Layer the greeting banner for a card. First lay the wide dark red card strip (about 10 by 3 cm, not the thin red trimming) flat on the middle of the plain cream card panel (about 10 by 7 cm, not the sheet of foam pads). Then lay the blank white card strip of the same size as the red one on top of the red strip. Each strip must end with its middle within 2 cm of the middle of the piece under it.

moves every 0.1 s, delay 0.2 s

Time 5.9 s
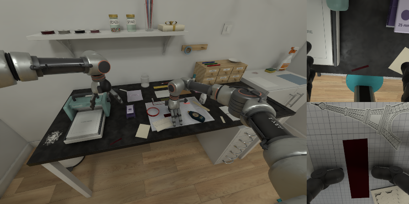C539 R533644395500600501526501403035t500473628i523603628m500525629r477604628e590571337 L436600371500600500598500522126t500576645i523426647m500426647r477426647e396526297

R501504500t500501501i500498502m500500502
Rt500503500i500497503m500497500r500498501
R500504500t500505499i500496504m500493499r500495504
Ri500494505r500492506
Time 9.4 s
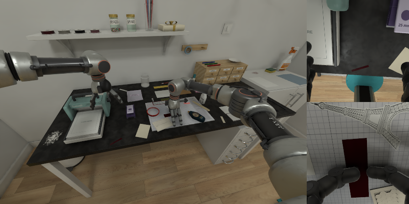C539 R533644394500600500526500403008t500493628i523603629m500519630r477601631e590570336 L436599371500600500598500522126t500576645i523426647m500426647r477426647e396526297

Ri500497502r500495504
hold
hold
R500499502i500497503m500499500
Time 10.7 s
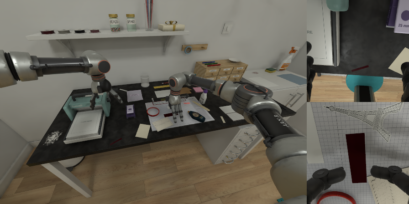C539 R533635394500600501526501404034t500474629i523601630m500525631r477602630e592566336 L436600371500600500598500522126t500576645i523426647m500426647r477426647e396526297

R499502500
R499508500
R500515501
R500517501
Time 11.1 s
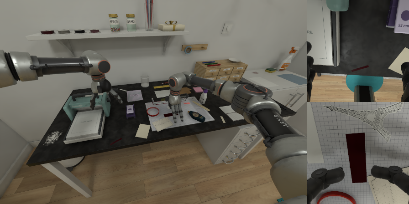C539 R533636394500600501526501403035t500473629i523602629m500525631r477603629e592567336 L436600371500600500598500522126t500576645i523426647m500426647r477426647e396526297

R500515500
R500511500
R500508500
R500506500
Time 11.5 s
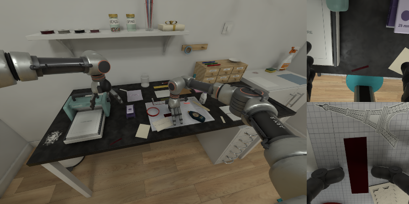C539 R533642394500600501526501403035t500473629i523602629m500525631r477603629e591570336 L436600371500600500598500522126t500576645i523426647m500426647r477426647e396526297

R500505500
R500504500
hold
hold
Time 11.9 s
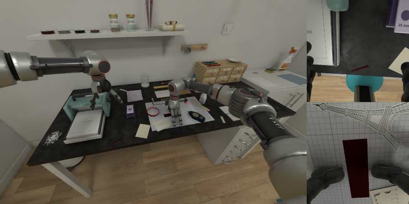C539 R533644395500600501526501403035t500473629i523602629m500525630r477603629e590571336 L436599371500600500598500522126t500576645i523426647m500426647r477426647e396526297

Rt500505500m500496501
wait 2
Rt500503500m500496501
Rm500496501
Rt500502501m500496501
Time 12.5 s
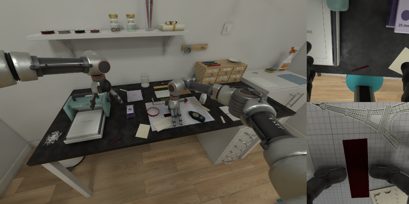C539 R533644395500600501526501403027t500477628i523603629m500522630r477603629e590571336 L436600371500600500598500522126t500576645i523426647m500426647r477426647e396526297

Rt500503501m500496501
Rt500499500m500500501
Rt500500499i500497502m500498499r500497502
Ri500495504r500495505
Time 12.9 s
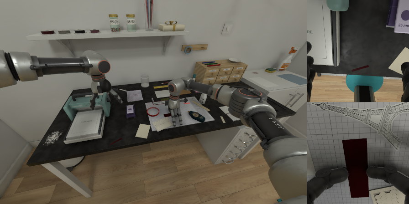C539 R533644395500600501526501403024t500478629i523602629m500519630r477602629e590571336 L436600371500600500598500522126t500576645i523426647m500426647r477426647e396526297

Rt500501500i500494505m500497500r500494505
Ri500495504
hold
Ri500494505r500494505
hold
Ri500502498m500498500r500502498
Ri500502498r500502498
Rr500501499
Ri500502498r500502498
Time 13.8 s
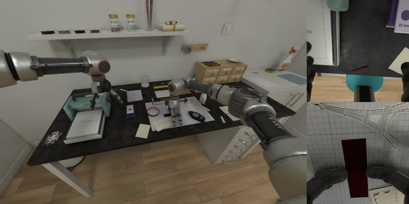C539 R533644395500600500526500403024t500477629i523601630m500518630r477601630e590571336 L436600371500600500598500522126t500576645i523426647m500426647r477426647e396526297

Ri500502498r500501499
Rt500501500m500499500
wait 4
R501502500i500499501m500499500r500499501
R501500500
R500497501
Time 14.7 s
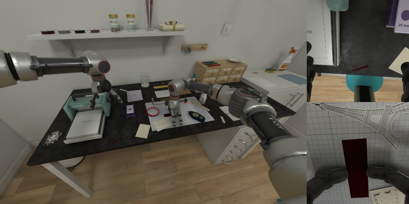C539 R533644395500600501526501403024t500477629i523603628m500519630r477602629e591571336 L436600371500600500598500522126t500576645i523426647m500426647r477426647e396526297

R500494501
R500491500
R500487499
R500483500
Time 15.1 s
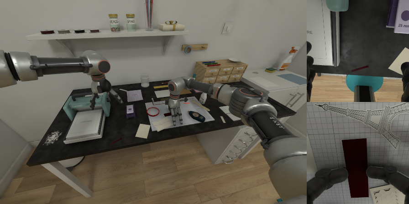C539 R533642395500600501526501403024t500478629i523602629m500519630r477602630e591570336 L436600371500600500598500522126t500576645i523426647m500426647r477426647e396526297

R500481500e502487501
R500488500
hold
hold
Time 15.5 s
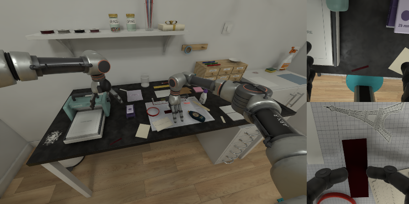C539 R533634394500600501526501404024t500478629i523602629m500519630r477602630e592565336 L436599371500600500598500522126t500576645i523426647m500426647r477426647e396526297

hold
R493495495500495500500
R486490489500490500500
R481488486500486500500
R479490484499483500500
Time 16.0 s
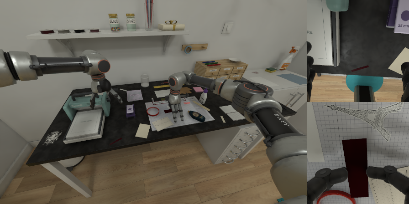C539 R532633394500600501529501404024t500478629i523602629m500519630r477602630e592564336 L436599371500600500598500522126t500576645i523426647m500426647r477426647e396526297

R478493484499482500500
R479495485500483500500
R481497486500483500500
R481498486499482500500
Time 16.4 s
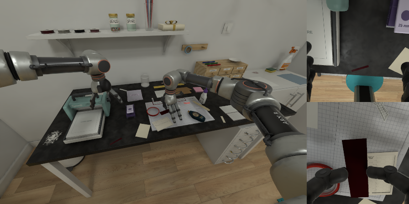C539 R522629386500600501554501416024t500478629i523602629m500519630r477602630e589562337 L436599371500600500598500522126t500576645i523426647m500426647r477426647e396526297

R481499486499482500500
R481500486500482500500
R482500486500482500500
R481501486500483500500
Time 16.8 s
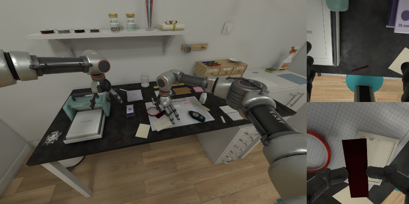C539 R514628380500600500575500434024t500478629i523602629m500519630r477602630e585562338 L436599371500600500598500522126t500576645i523426647m500426647r477426647e396526297

R481501486500483500500
R480501485500482500500
R478501484499482500500
R477502483499483500500
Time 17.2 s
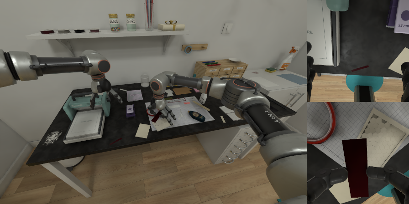C539 R505628373500600500590500456024t500478629i523602629m500519630r477602630e580562339 L436599371500600500598500522126t500576645i523426647m500426647r477426647e396526297

R479502484500486500500
R482501486500489500500
R489501492500494501500
hold
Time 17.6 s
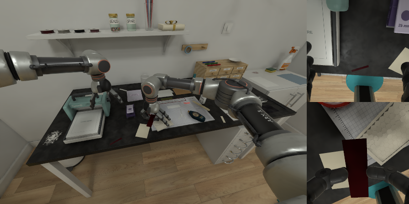C539 R496629366500600500598500479024t500478629i523602629m500519630r477602630e573563340 L436599371500600500598500522126t500576645i523426647m500426647r477426647e396526297

R500500500500500500500
hold
R499501500
R495504498
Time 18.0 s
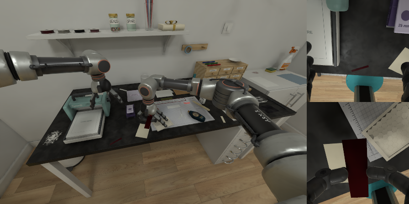C539 R494629365500600500598500482024t500478629i523602629m500519630r477602630e573563340 L436599371500600500598500522126t500576645i523426647m500426647r477426647e396526297

R491509496
R486514494500500499500
R483518492500500498500
R486520493
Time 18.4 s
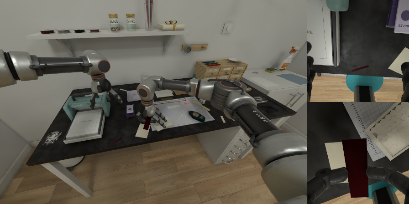C539 R492631364500600500598500482024t500478629i523602629m500519630r477602630e571564340 L436599371500600500598500522126t500576645i523426647m500426647r477426647e396526297

R490520495500501499500
R495517497
R498513500500500500500
R500509500
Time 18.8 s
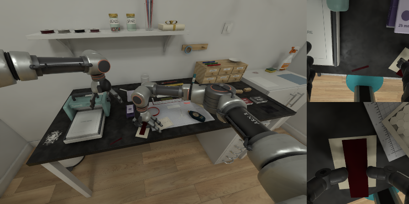C539 R485640361503600500598497482024t500478629i523602629m500519630r477602630e563569340 L436599371500600500598500522126t500576645i523426647m500426647r477426647e396526297

R500506500
hold
hold
hold
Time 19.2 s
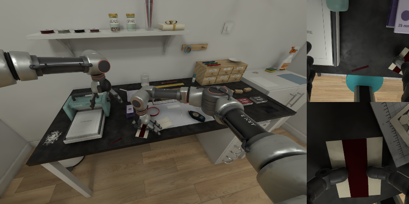C539 R485644361503600500598497482024t500478629i523602629m500519630r477602630e563571340 L436599371500600500598500522126t500576645i523426647m500426647r477426647e396526297

Rm500499500
Rt500499500m500501500
Rt500498500m500502500
Rt500497500m500503500
Rt500496500m500503500
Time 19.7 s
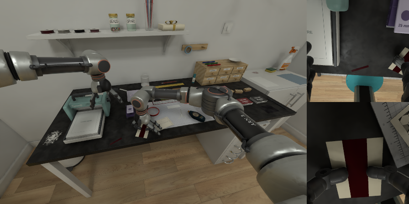C539 R485644361502600500598498482024t500478629i523602629m500519630r477602630e563571340 L436599371500600500598500522126t500576645i523426647m500426647r477426647e396526297

Rt500495501m500504500
Rt500495501
Rt500496500
Rt500496500
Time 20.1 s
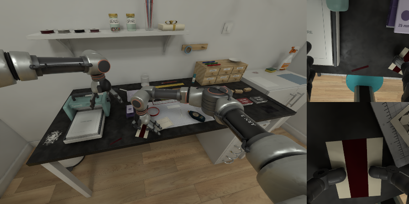C539 R485644361502600500598498482031t500474629i523602629m500523630r477602630e563571340 L436599371500600500598500522126t500576645i523426647m500426647r477426647e396526297

R500499500
R500493500t500499500
R500485500t500502500m500501500
R502477501500504500500r500501499
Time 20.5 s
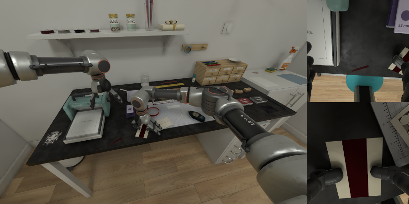C539 R485643361503600500598497482036t500470628i523602629m500524630r477602630e563570340 L436599371500600500598500522126t500576645i523426647m500426647r477426647e396526297

R505471504500508500500
R512468512500512500500
R519471520500515500500
R525480526500517500500
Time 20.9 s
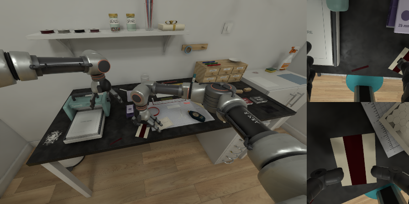C539 R487632362502600500596498474035t500472628i523602629m500525630r477602629e566564341 L436599371500600500598500522126t500576645i523426647m500426647r477426647e396526297

R528490528499517500500
R528496529500517501500
R527499528501518500500
R527500527501518500500
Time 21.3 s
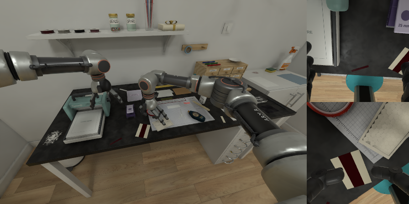C539 R496625372502600499588498453035t500473628i523602629m500525630r477602629e572561341 L436599371500600500598500522126t500576645i523426647m500426647r477426647e396526297

R526500526500517500500
R526500526500517500500
R526500527501518500500
R526500527501518500500
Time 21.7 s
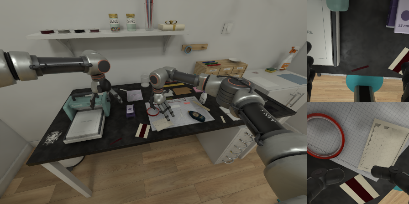C539 R508625384501600499572499431035t500473628i523602629m500525630r477602629e577561340 L436599371500600500598500522126t500576645i523426647m500426647r477426647e396526297

R527500528501517500500
R529500529501517500500
R530500530501517500500
R529500530501516500500
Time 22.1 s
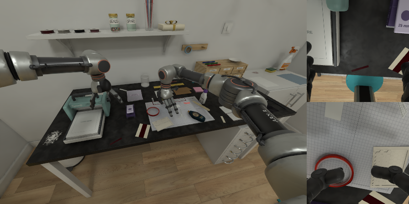C539 R522625398500600499548499412035t500473628i523602629m500525630r477602629e579561340 L436599371500600500598500522126t500576645i523426647m500426647r477426647e396526297

R526500528501513500500
R522501523501510500500
R517501517501507499500
R509500509
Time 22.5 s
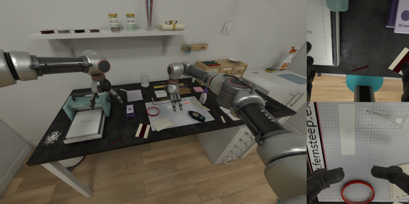C539 R534624411499600499527499404035t500473628i523602629m500525630r477602629e576562340 L436599371500600500598500522126t500576645i523426647m500426647r477426647e396526297

hold
hold
hold
R500507501
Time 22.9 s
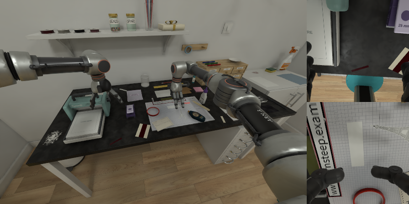C539 R537625414500600500523500403035t500473628i523602629m500525630r477602629e574562340 L436599371500600500598500522126t500576645i523426647m500426647r477426647e396526297

R500514501
R500520501
R501524501
R501524501501501500500
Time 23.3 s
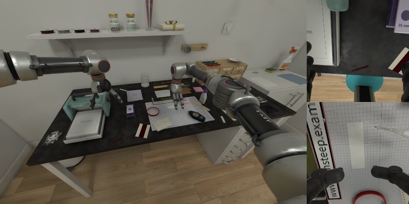C539 R537629415500600500523500403035t500473628i523602629m500525630r477602629e573565340 L436599371500600500598500522126t500576645i523426647m500426647r477426647e396526297

R501523500
R500518500
R500513500
R500509501
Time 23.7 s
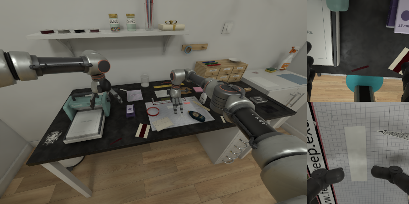C539 R537639415500600500522500403035t500473628i523602629m500525630r477602629e571570340 L436599371500600500598500522126t500576645i523426647m500426647r477426647e396526297

R500508500
R500507500
R500505500
R500504500t500500501
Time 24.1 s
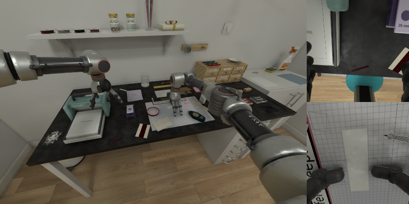C539 R538643415500600501523501403035t500473628i523602629m500525630r477602629e570571340 L436599371500600500598500522126t500576645i523426647m500426647r477426647e396526297

hold
Ri500499501m500501502
Ri500500501
Rt500502501m500499502
Rt500505500m500496501
hold
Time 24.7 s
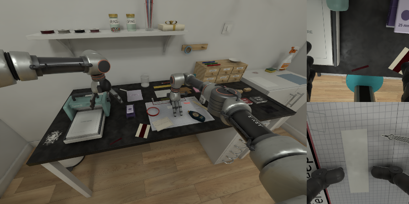C539 R537643415500600501523501403035t500473629i523603629m500525630r477603629e570572340 L436599371500600500598500522126t500576645i523426647m500426647r477426647e396526297

Rt500504500m500496501
Rm500496501
Rt500502501m500496501
Rt500497501m500496501
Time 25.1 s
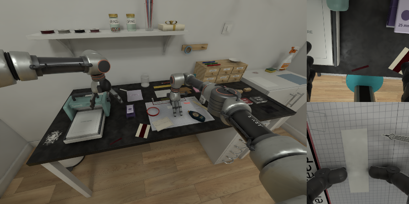C539 R537643415500600501523501403026t500477628i523603629m500521630r477603629e570572340 L436599371500600500598500522126t500576645i523426647m500426647r477426647e396526297

Rm500496501
Rm500496501
Rm500496501
Rt500501500m500500501
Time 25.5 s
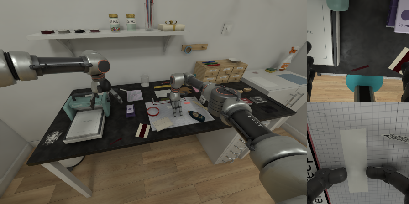C539 R537643415500600501523501403024t500476628i523603629m500517630r477603629e570572340 L436599371500600500598500522126t500576645i523426647m500426647r477426647e396526297

Rt500503500i500498502m500499500r500497503
Ri500496503r500496504
Ri500496504m500498500r500494505
hold
Ri500494505r500496503
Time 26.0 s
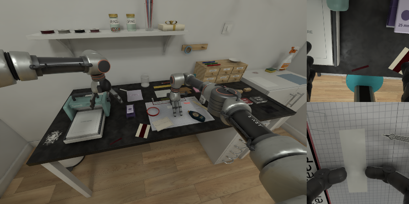C539 R537643415500600501523501403023t500476629i523602630m500517630r477602630e570572340 L436599371500600500598500522126t500576645i523426647m500426647r477426647e396526297

Ri500495504r500494504
Ri500502498r500502498
Rt500502500
Ri500502499r500501499
Ri500500501
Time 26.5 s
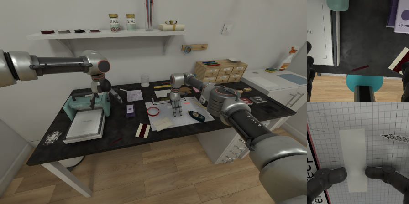C539 R537643415500600500523500403023t500476629i523601630m500517630r477600631e570572340 L436599371500600500598500522126t500576645i523426647m500426647r477426647e396526297

Rt500501500i500499501
Ri500500499r500499501
hold
hold
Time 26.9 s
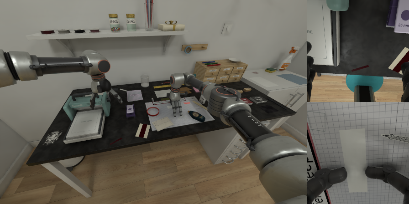C539 R537643415500600501523501403023t500476629i523602630m500517630r477601630e570572340 L436599371500600500598500522126t500576645i523426647m500426647r477426647e396526297

Ri500499501
Ri500499501
hold
Rm500499500
hold
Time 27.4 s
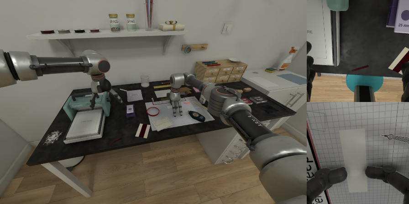C539 R537643415500600501523501403023t500476629i523602629m500518630r477601630e570572340 L436599371500600500598500522126t500576645i523426647m500426647r477426647e396526297

hold
R500502500
R500500500
R500498500
R501495500
R501491500
R500487500
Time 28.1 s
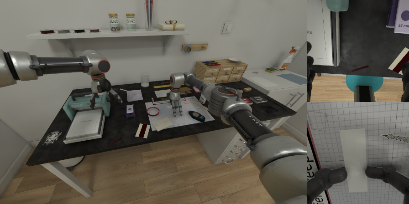C539 R538642415500600501522501403023t500477629i523602629m500518630r477601630e571571340 L436599371500600500598500522126t500576645i523426647m500426647r477426647e396526297

R499483500
R500481500
R500488500
hold
